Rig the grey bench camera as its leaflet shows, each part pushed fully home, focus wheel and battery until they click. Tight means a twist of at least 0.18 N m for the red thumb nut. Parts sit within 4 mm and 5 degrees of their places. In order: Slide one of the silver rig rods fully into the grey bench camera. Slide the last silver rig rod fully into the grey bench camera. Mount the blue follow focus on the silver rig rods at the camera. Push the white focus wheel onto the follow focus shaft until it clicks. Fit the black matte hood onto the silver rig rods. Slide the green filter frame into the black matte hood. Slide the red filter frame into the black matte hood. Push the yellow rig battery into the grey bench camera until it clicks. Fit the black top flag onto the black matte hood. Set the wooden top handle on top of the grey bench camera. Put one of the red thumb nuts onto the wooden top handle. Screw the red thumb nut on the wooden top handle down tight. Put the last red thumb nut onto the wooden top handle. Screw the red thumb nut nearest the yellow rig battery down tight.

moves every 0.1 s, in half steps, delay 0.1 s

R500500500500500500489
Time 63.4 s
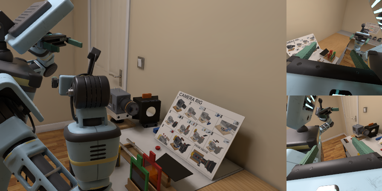C517 R451545424461513591592508538110e471614364 L428528492585515450448509415110e367566580

R514494496491500496500
R536486489478502490486
R552484484468502487500
R557488481465502486489
R558498480465502486500
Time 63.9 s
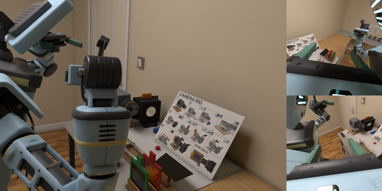C517 R460542422463532587593508536081e474602357 L428528492585515450448509415110e367566580

R561506481467502485489
R561516481467502485500e484422444
R558524480467502485489e466414430
R555532478467502485500e460414435
R553538479467504485492e476434465
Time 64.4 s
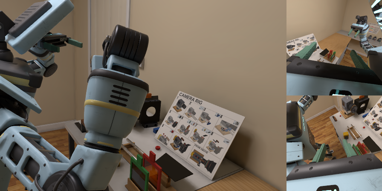C517 R476546416471562573594506533054e472579343 L428528492585515450448509415110e367566580

R549548481465504486500e501470497
R546550483465502486494e511486510
R542554484467502485500e506488506
R536556482466502483500e500486500
R530560484466502483500e501490502
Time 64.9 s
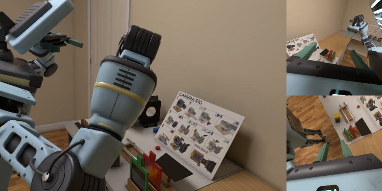C517 R488559411482585550596503529040e470570340 L428528492585515450448509415110e367566580

R528560485467502485500e500492500
R521548489474502488500e501494502
R513526494483502492500
R505512497
hold
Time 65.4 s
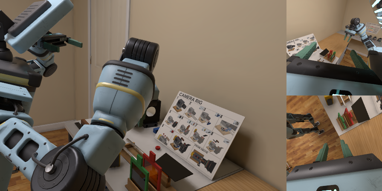C517 R494571408492596528596500527040e471568340 L428528492585515450448509415110e367566580

hold
hold
B501501501
B505505507
B511512517
B518519529
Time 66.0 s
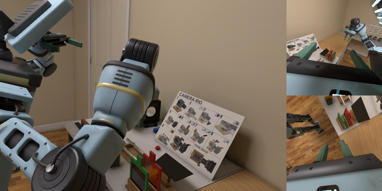C517 R494571409492595529596500527040e471568342 L427528492585515450449509415110e366566581

B524526538
B529531544
R500500504 B531533547
B530533548
B528531545
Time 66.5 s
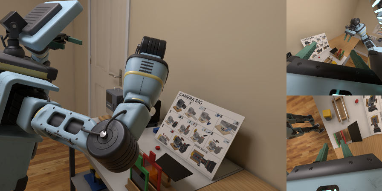C517 R501571448488595527591500541040e488568377 L422528521592515463462509408110e348566599

B524527539
B518520529
B512512519
B505505508
hold
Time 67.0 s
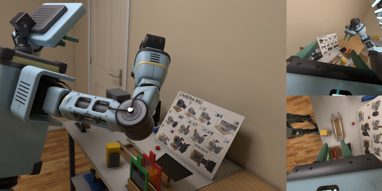C517 R501571484485596525585500553040e498568411 L413528546596515475474509404110e330566613

R501500494500500500500
R499500498
hold
hold
hold
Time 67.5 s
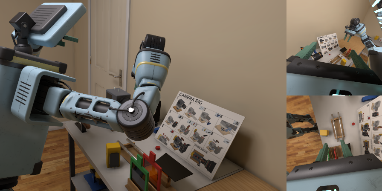C517 R501571483484596525585500553040e498568412 L414528545596515475474509404110e330566613

hold
hold
hold
hold
R498498501e499492498
R498498501499498498500e498484497
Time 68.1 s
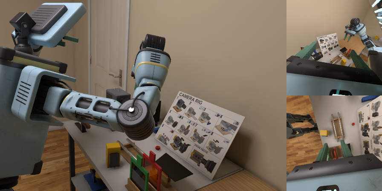C517 R501571484484596525585500553040e498568412 L414528545596515475474509404110e330566613

R498498501e497482495
Re495484489
R499500498
R498500497e495486489
Re493486485
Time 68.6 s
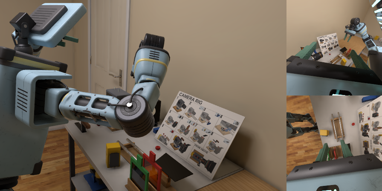C517 R501571484485596524584500553040e497565410 L414528545596515475474509404110e330566613

R501500497
R501502497e496492490
R501502497501502502500e496492490
Re496498490
hold
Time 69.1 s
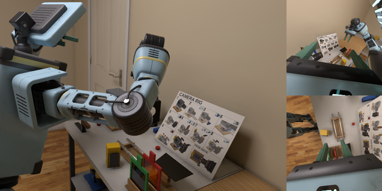C517 R501571483485596525585500553040e495562407 L414528545596515475474509404110e330566613

hold
hold
R500508500
R500546500
R499588498
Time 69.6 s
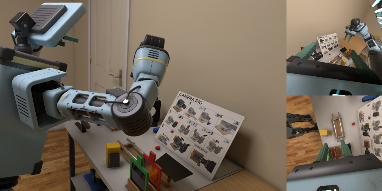C517 R501573483485596525585500553040e495562407 L414528545596515476474509404110e330566613

R499606498
R499606498
R499606498
R500606500
R500606500
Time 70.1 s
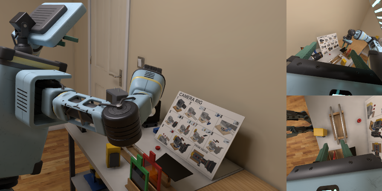C517 R500602483485596525585500553040e489565398 L414528545596515475474509404110e330566613

R499606498
R499606498
R500598500
R500570500502498499500
R500536500
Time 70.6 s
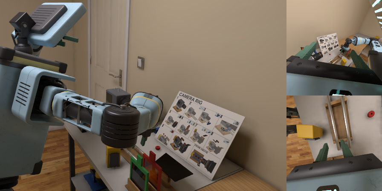C517 R500630483484596524585500553040e488566396 L414528545596515476474509404110e330566613

R499512498
hold
R500500500
hold
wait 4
R499520510500502500500
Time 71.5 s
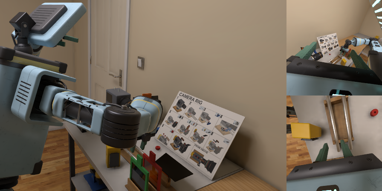C517 R501633483485596525585499553040e488567396 L414528545596515475474509404110e330566613

R500540519
R498548520
R496546517
R494548513
R492546514
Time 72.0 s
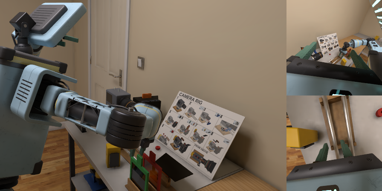C517 R500643487485596525585500553040e491570401 L414528545596515476474509404110e330566613

R494534509
R498518504
hold
hold
R500500500500500500460
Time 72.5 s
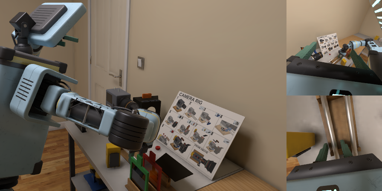C517 R499650489485596525585500553040e493572404 L414528545596515476474509404110e330566613

hold
hold
hold
hold
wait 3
R501466506
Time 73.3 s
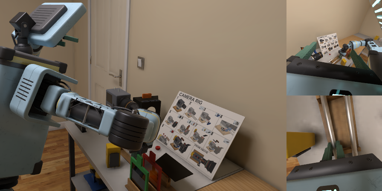C517 R499650489485596525585500552014e493572404 L414528545596515475474509404110e330566613

R502438518
R502450548
R504476578
R507488595
R506490597e535522587
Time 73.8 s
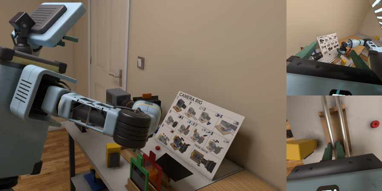C517 R499640499485596525585500553014e496574410 L413528545596515476474509404110e330566613

R505492596e530518590
R504490594e523516590
R503490592e516514587
R499492590
R485498575
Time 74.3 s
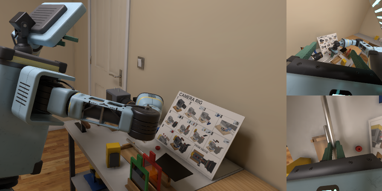C517 R501638525485596525585500553014e504579435 L414528545596515476474509404110e330566613

R475502558
R479502534
R487500517
hold
hold
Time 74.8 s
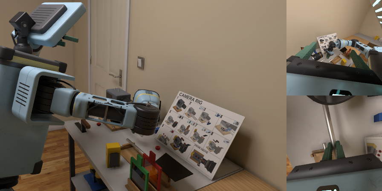C517 R497638538485596525585500552014e505582448 L413528545596515476474509404110e330566613

hold
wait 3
R496500505
R494500509
R491500512
R491498512
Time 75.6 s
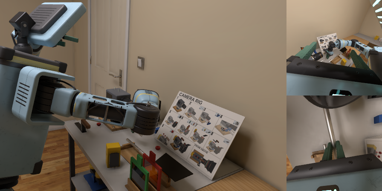C517 R496638540485596525585500553014e505582449 L414528545596515475474509404110e330566613

R493498511
R494498509503500501500
R496500505
R498500504
hold
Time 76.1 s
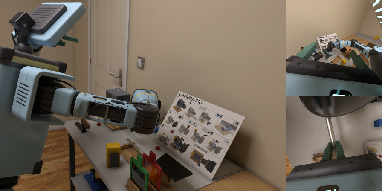C517 R494638542485595526585499552014e504582451 L414528545596515475474509404110e330566613

hold
R491498515
R480498532
R475498539
R477498535
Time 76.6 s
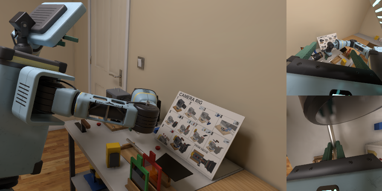C517 R492638546485595525585500552014e504583455 L414528545596515476474509404110e330566613

R484498524
R491498515500500500516
hold
hold
hold
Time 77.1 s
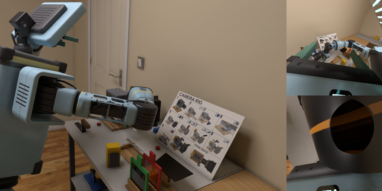C517 R488637552485596525585499553030e503583461 L414528545596515476474509404110e330566613

R503502493
R523498465
R543496433
R553494418e509482416
R549496420
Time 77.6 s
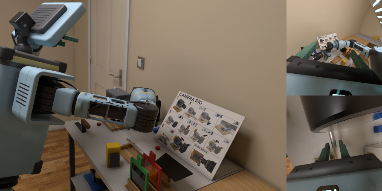C517 R493637544485596525585499552030e504583453 L413528546596515475474509404110e330566613

R533496444
R517498471
R507500489
hold
hold
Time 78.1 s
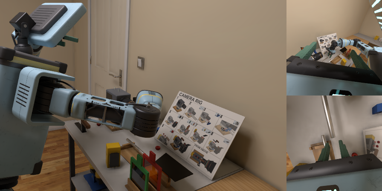C517 R501636531485595526585499552030e505580440 L413528545596515475474509404110e330566613

R501500502500500500478
hold
hold
hold
R498500501
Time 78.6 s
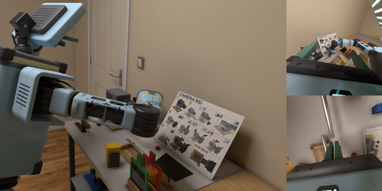C517 R501636531485595526585499553006e505580440 L414528545596515475474509404110e330566613

R491500512
R484500524
R479500534
R474500542
R473500543
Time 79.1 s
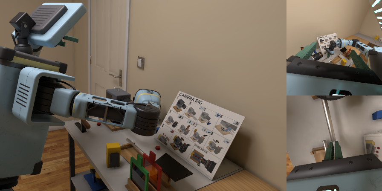C517 R497636537485596525585500552006e505581445 L414528545596515476474509404110e330566613

R475500539
R481500530
R488500519
R494500509
hold
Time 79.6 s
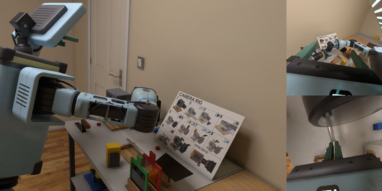C517 R493637545485596525585500552006e504582454 L414528545596515475474509404110e330566613

hold
hold
R504470491
R512446474501500502509
R523460446
R530490423500498500517e500484425
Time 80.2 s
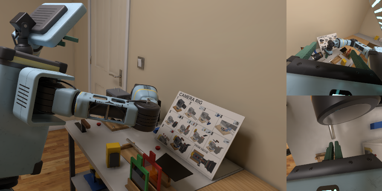C517 R494630543485596525585500552006e505580451 L413528546596515475474509404110e330566613

R533506413e496486413
R532508412501500502509e490488412
R530510413e486490417
R532508412498500501506e482486417
R532510412
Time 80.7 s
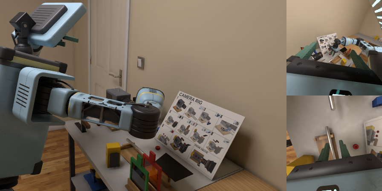C517 R502631520485595526585500553032e503576429 L414528545596515475474509404110e330566613

R532510412
R534508415
R536504421
R528502443
R516502469502500499503
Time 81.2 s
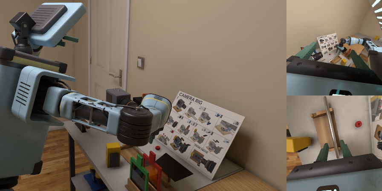C517 R511633496484596525585500553038e496572409 L414528545596515475474509404110e330566613

R506502487
hold
hold
hold
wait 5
R497520507498502501500
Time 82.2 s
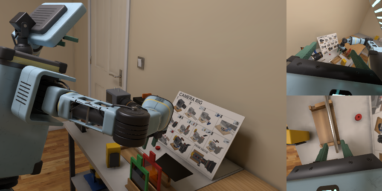C517 R513633492485595526585499553041e494571406 L414528545596515475474509404110e330566613

R495540510
R494548513
R493546511
R493546511
R493544511
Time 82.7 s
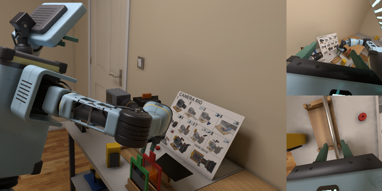C517 R512642494485596525585500552041e496574409 L414528545596515476474509404110e330566613

R494532509
R496518505
hold
R500502500
R500502500499500498460
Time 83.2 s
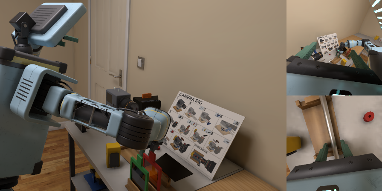C517 R511650496485596525585500552041e497576412 L414528545596515476474509404110e330566613

hold
R500500500500500500500
hold
hold
hold
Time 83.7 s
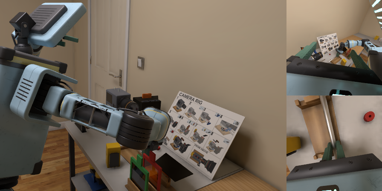C517 R511650496485596525585500552014e497576412 L414528545596515475474509404110e330566613

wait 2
R504466507
R512438519
R527450547
R538480573e528512572
R545494587e529514588
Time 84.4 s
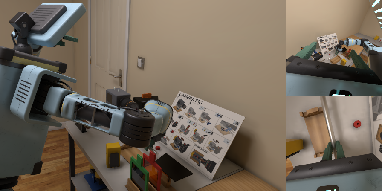C517 R515641503485596525585500552014e499576415 L413528545596515476474509404110e330566613

R544496590e525516593
R536496593e519516594
R528496594e513514596
R511490594
R489490589
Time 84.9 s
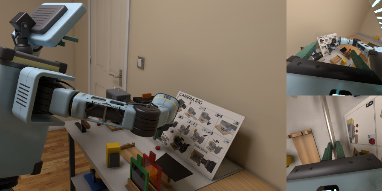C517 R525639528485596525585500552014e505580441 L414528545596515476474509404110e330566613

R457490560
R429488530
R434494530
R454500543
R476504536
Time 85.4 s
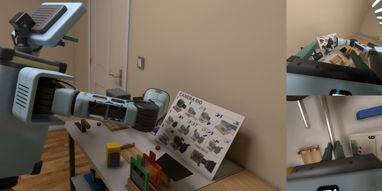C517 R512637543485596525585500552014e505581453 L413528545596515475474509404110e330566613

R490502518
R496498505
hold
hold
hold
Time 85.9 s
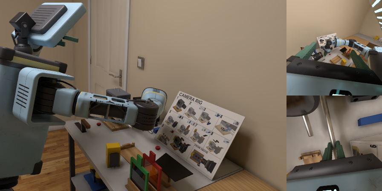C517 R509638546485596525585500552014e504582457 L414528545596515475474509404110e330566613

hold
R500500500
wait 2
R496500505
R494500509
R493500511
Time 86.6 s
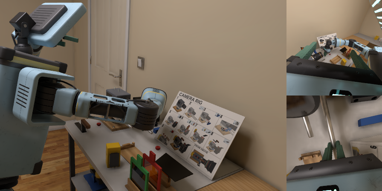C517 R509638547485596525585500552014e504582457 L414528545596515475474509404110e330566613

R491498512
R491498512
R493500511
hold
hold
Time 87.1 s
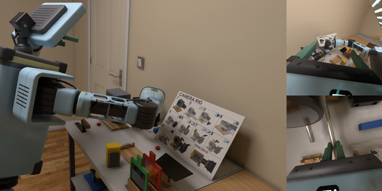C517 R507638550485596525585500552014e504582460 L414528545596515476474509404110e330566613

hold
hold
R491498515
R480498532
R475498539
R477500535
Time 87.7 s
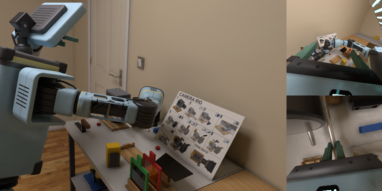C517 R505638554485596525585500552014e503582464 L414528545596515476474509404110e330566613

R484500527
R491500515500500500516
hold
hold
hold
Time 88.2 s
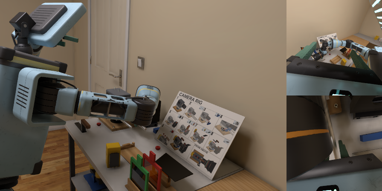C517 R501638560485596525585500552030e502583469 L414528545596515476474509404110e330566613

R503500493
R521498466
R541494434e515488437
R554494417e515484422
R551494419
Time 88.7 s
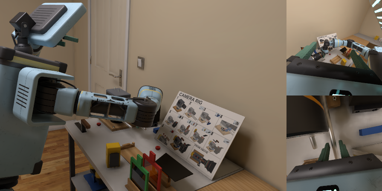C517 R506637552485596525585500552030e504582462 L413528546596515475474509404110e330566613

R533496444
R518498472
R508500490
hold
hold
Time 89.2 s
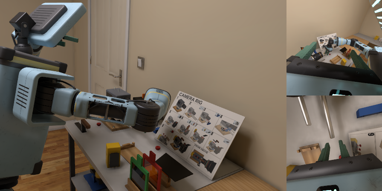C517 R514636539485596525585500552030e505580451 L414528545596515475474509404110e330566613

R500500500500500500478
hold
hold
hold
R498500501
